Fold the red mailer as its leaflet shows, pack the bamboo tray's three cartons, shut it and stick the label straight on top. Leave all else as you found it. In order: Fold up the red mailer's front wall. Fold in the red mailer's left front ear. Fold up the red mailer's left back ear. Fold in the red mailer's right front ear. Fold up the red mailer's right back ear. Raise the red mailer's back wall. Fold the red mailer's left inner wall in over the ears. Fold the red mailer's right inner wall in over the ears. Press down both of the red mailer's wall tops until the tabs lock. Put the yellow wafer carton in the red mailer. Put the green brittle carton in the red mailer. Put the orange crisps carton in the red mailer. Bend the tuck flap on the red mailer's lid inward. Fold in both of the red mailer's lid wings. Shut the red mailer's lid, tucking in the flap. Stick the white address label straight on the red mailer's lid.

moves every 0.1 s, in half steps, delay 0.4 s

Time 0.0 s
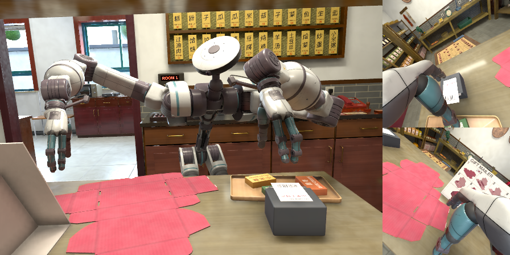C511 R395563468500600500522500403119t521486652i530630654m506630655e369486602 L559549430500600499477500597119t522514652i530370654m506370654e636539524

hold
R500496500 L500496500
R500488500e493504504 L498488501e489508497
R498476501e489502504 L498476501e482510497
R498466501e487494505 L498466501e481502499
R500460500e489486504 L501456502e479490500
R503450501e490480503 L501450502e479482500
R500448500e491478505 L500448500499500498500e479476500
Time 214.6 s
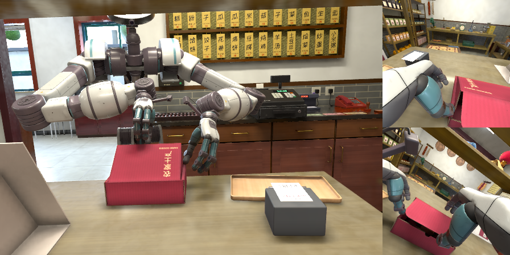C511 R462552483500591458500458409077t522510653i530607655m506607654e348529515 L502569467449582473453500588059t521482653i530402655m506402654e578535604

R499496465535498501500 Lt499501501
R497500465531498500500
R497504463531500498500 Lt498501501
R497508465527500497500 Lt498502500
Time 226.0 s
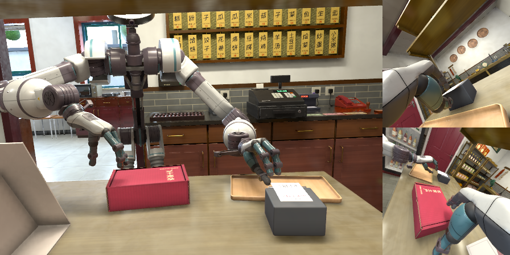C511 R434563454515599496586485451119t521486652i530630654m506630655e308514527 L559572443524557421484583554026t522465653i530419654m506418655e560563614

R479500485495480495500
hold
R502500500500498500500
hold
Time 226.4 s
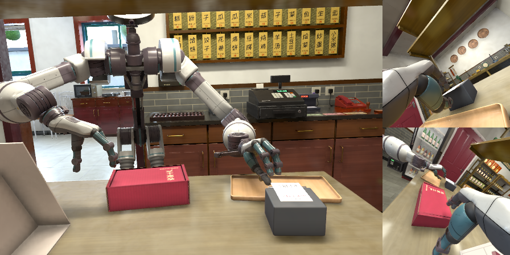C511 R427563449522597496594477476119t521486652i530630654m506630655e306515529 L559572443524556421484583554026t522465653i530419654m506418655e559564614

hold
hold
hold
hold
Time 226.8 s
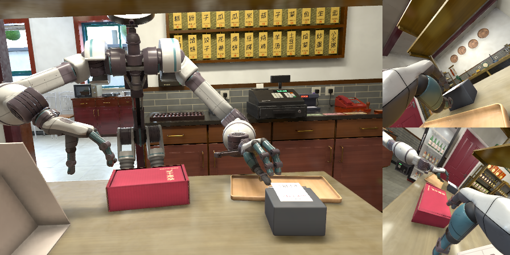C511 R425563448524597495595475482119t521486652i530630654m506630655e306516530 L559572443524556421484583554026t522465653i530419654m506418655e559564614

R498498502
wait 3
L506502483e499496484
L511502468e494496470
L512502460e487498463
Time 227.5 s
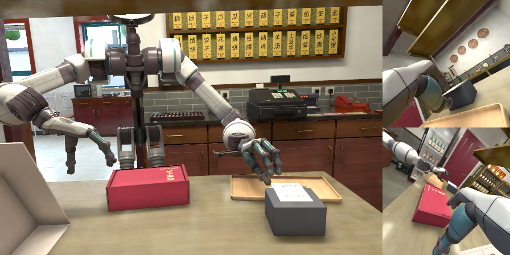C511 R425563448524597495595475482119t521486652i530630654m506630655e306516530 L559572443524556421484583554026t522465653i530419654m506418655e559564614

L512504462e485500464
L512502462e485498464
L509502465
L507498477
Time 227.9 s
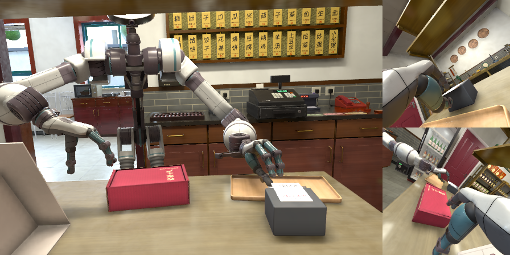C511 R425563448524597495595475482119t521486652i530630654m506630655e306516530 L560572439524556421484583554026t522465653i530419654m506418655e559563611

hold
hold
hold
hold
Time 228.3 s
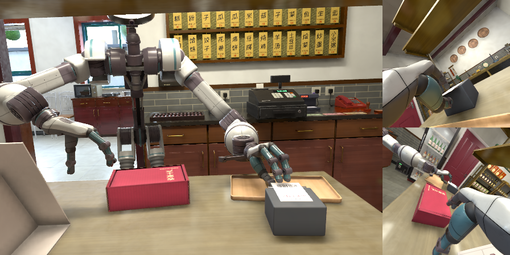C511 R425563448524597495595475482119t521486652i530630654m506630655e306516530 L563573431524556421484583554026t522465653i530419654m506418655e555563603

Li500501500m500502500
Lt500497500i500504500m500505500
Lm500505500
Lt500497500i500504500m500505500
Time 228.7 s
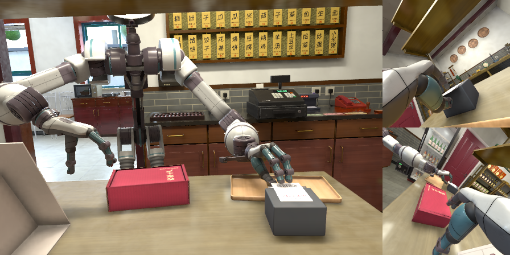C511 R425563448524597496595475482119t521486652i530630654m506630655e306516530 L563573430524556421484583554026t522465653i530419654m506418655e555563602

Lt500497500i500504500m500505500
Lt499497500i500504500m500505500
Li500504500m500505500
Lt500497500i500504500m500505500
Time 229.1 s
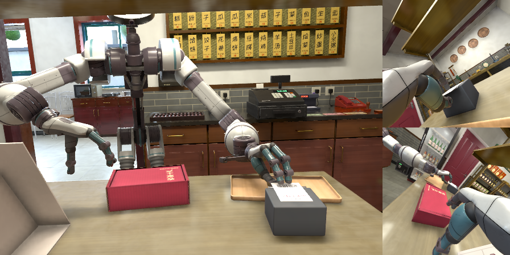C511 R425563448524597496595475482119t521486652i530630654m506630655e306516530 L563573430524556421484583554019t522463653i530423654m506423655e555563602

Lt500497500i500504500m500505499
Lt500497500i500505500m500500499
Lt500497500i500505500m500500499
Lt500497501i500501500
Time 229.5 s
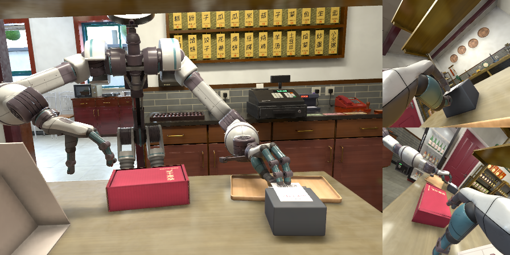C511 R425563448524597496595475482119t521486652i530630654m506630655e306516530 L563573430524556421484583554011t521460653i530427654m506428655e555563602

Lt500496500
Lt500496500i500500499
Lt500494500
hold
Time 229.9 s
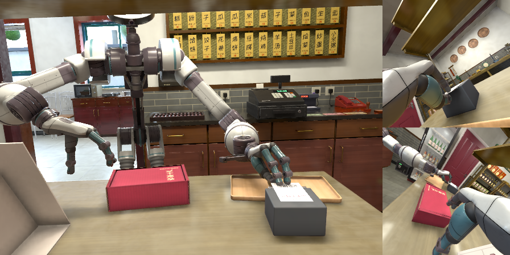C511 R425563448524597496595475482119t521486652i530630654m506630655e306516530 L563573430524556421484583554006t521457653i530430655m506429654e555563602

Lt500498500
Lt500497498i500504499m500502499
hold
Lt500495498i500505499m500503499
hold
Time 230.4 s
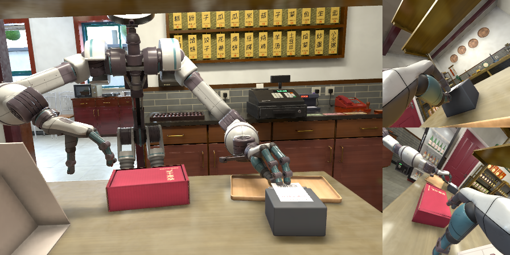C511 R425563448524597496595475482119t521486652i530630654m506630655e306516530 L563573431524556421484583554004t521453654i530429655m506428655e555563602

hold
Li499503499
hold
hold
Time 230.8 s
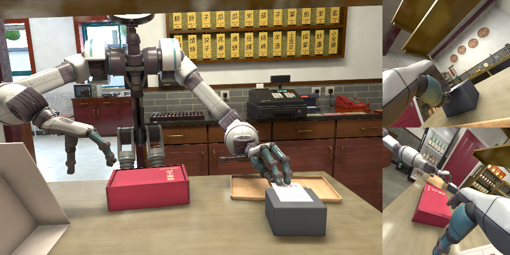C511 R425563448524597496595475482119t521486652i530630654m506630655e306516530 L563573430524556421484583554003t521453653i530431655m506429654e555563602

hold
hold
hold
hold
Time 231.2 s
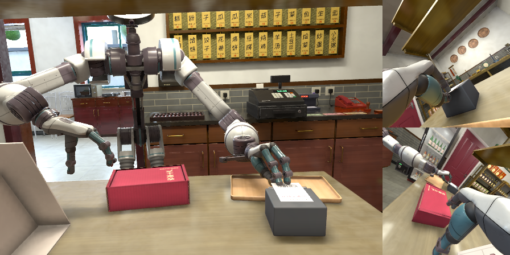C511 R425563448524597496595475482119t521486652i530630654m506630655e306516530 L563573430524556421484583554002t521453653i530431655m506429654e555563602

hold
L502498500
L502494502
L501488506
L502482511
L502472519
L501462525
L501456525m500501500e539470520
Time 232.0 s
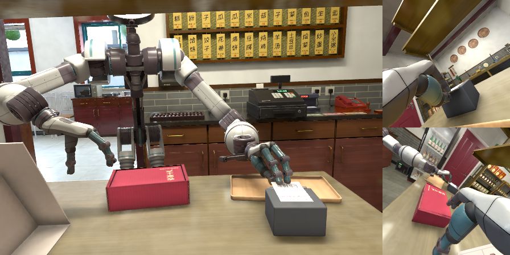C511 R425563448524597496595475482119t521486652i530630654m506630655e306516530 L563572430524556421484583554001t521452653i530431655m506429654e555563602

L501450523e541466519
L503438517498502500500e536466514
L500432510494502499500t500499500i500502500e529472508
L501434506492500498500e520478504
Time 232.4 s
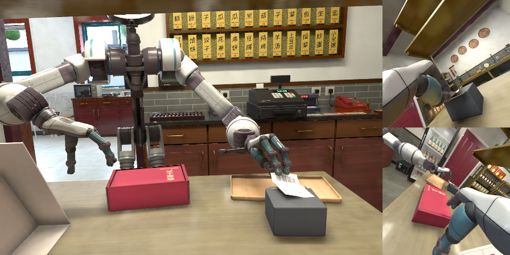C511 R425563448524597496595475482119t521486652i530630654m506630655e306516530 L563566435524556421484583554000t521449652i529433654m506431654e560560605

L497448505494500499500e512488502
L490462508495498497500e504498503
R500502500 L477482512e495506503
L456492513498496498500e489514502
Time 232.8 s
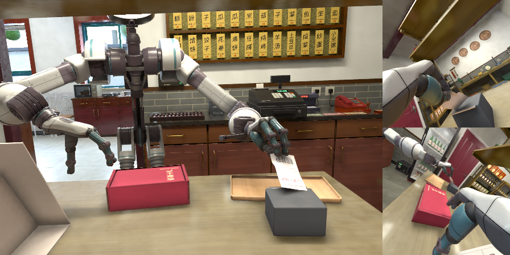C511 R425563448524597496595475482119t521486652i530630654m506630655e306516530 L563552438524554419484584551000t521449652i529433654m506432654e567553608

L440490514498496500500e484516499
L423498517498494500500e478524496
L415492517498494500500e473526490
L402496519500494500500e466532487
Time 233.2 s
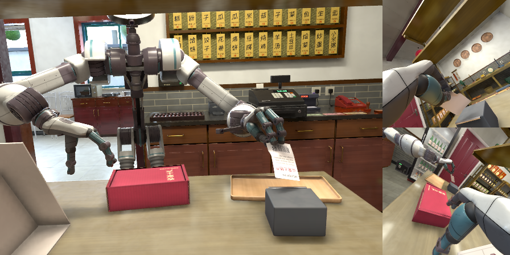C511 R425563448524597496595475482119t521486652i530630654m506630655e306517530 L560546440526551418485586549000t521450653i529433655m506432654e569552609

L398494520498494500500e460534484
L394498521498494500500
L396498521
L400500520500496500500e449536479
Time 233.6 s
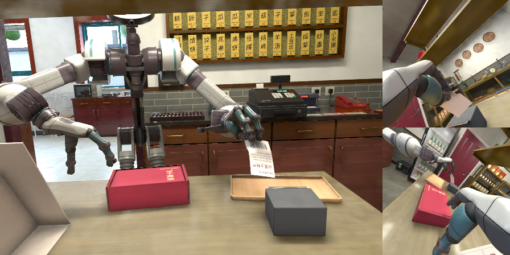C511 R425563448524597496595475482119t521486652i530630654m506630655e306516530 L544544443529550419483587547000t521450653i529433655m506432654e564557608

L407500518500494500500e450532477
L413500517e449530479
L417502518500496498500e449530481
L419502518498496498500e448530483
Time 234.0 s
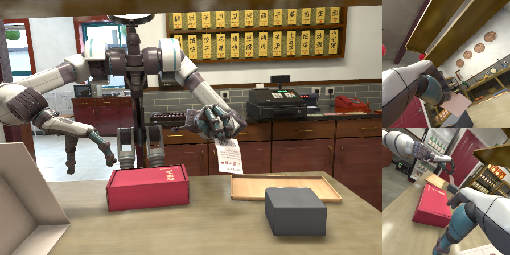C511 R425563448524597496595475482119t521486652i530630654m506630655e306516530 L522543448532549419482587546000t521450653i529433655m506432654e555565605

L419504518498496500500e444530482
L419504518498496500500e442528484
L419508518500496500500e442526486
L419508518500496500500e440524486
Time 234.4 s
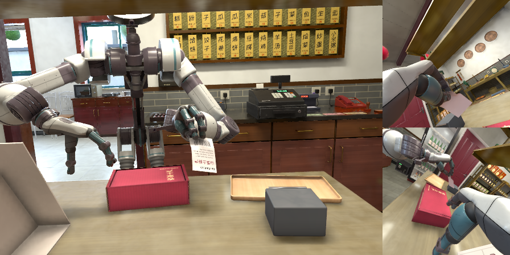C511 R425563448524597496595475482119t521486652i530630654m506630655e306516530 L504544452535549420481587545000t521450653i529433655m506432654e544571601

L419510518498496500500e439524488
L419512518498496500500e437524487
L421514518500496500500e437522489
L419512518500496498500e437520489
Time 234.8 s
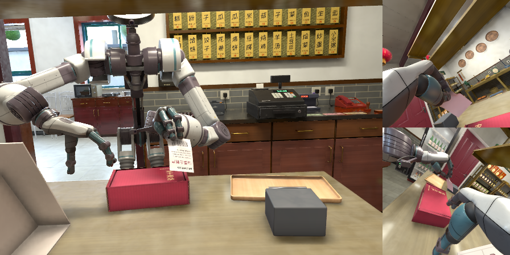C511 R425563448524597496595475482119t521486652i530630654m506630655e306516530 L487545456538548421479588544000t521450653i529433655m506432654e532577597

L425510517498496498500e441516490
L453508511
L483502503
hold
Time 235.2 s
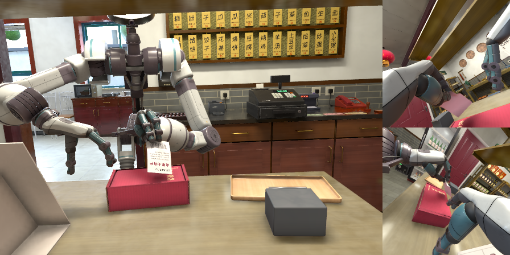C511 R425563448524597496595475482119t521486652i530630654m506630655e306516530 L472547459540548422478588542000t521450653i529433655m506432654e519582595

hold
hold
L500500500
L498502500501506496500
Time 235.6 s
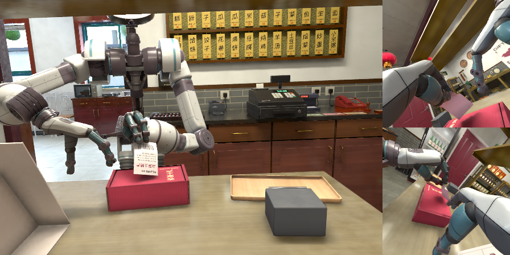C511 R424563448524597496595475482119t521486652i530630654m506630655e306516530 L462548462542547422478588541000t521450653i529433655m506432654e511584594

L496502499503518486500
L494502499504526478500
L494502499503528476500
L492504500503528476500
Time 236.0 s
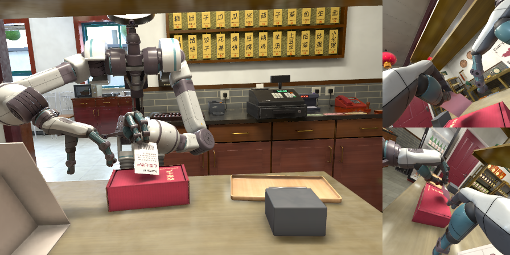C511 R425563448524597496595475482119t521486652i530630654m506630655e306516530 L462548462541547422479588541000t521450653i529433655m506432654e511584594

L492506500504526478500e569468502
L494504499504522482500e559470500
L496504499502518488500
L498508502502512492500
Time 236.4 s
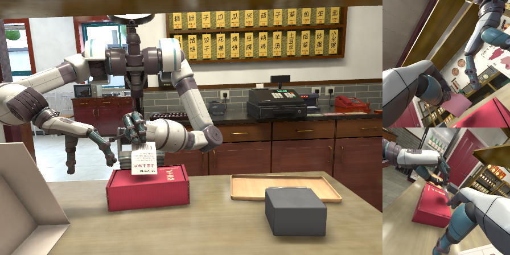C511 R425563448524597496595475482119t521486652i530630654m506630655e306516530 L460549461534543416500589545000t521450653i529433655m506432654e522581595

L500508500
L498516500500504498500i500502499
R500500500 L498526502
L499532504500500500500e500506512
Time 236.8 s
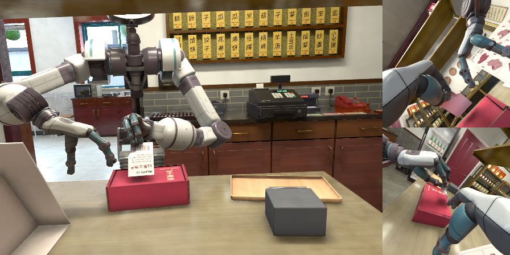C511 R425563448524597496595475482119t521486652i530630654m506630655e306516530 L459550461527541413517587546000t521450653i529433655m506432654e533576595

L501534506e500506512
L500534510
L498532518
L498530520
